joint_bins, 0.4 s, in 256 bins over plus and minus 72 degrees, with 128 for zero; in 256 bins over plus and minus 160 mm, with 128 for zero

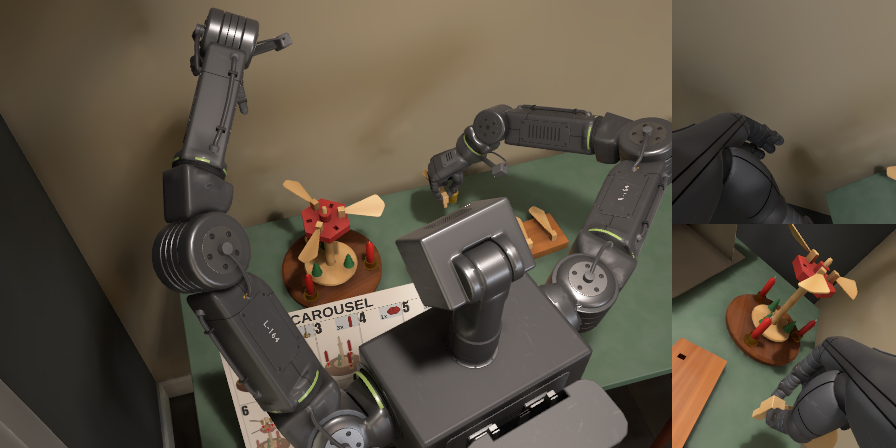R joints 97 66 -114 97 121 -47 -53, 497 -269 164, -2 -1 -100, 38 93 -1, 1, tips 11 29 104, 15 47 106, 6 38 53, -8 36 48, -18 35 43. L joints 145 16 -121 62 117 -77 38, 582 100 587, 0 0 -100, -100 0 0, 81, tips 13 10 103, 18 -89 104, 3 -90 105, -11 -90 102, -24 -88 86. Torso joints 724. Base. Camera -310 340 1439, 54 -24 -80, -48 -87 -6

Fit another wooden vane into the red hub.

146 102 119 129 111 140 185 2 128 128 128 128 128 128 128 128 127 128 128 128 128 128 128 128 128 128 127 128 128 128 255 128 128 128 128 128 128 128 128 128 128 128 128 128 128 128 127 128 128 128
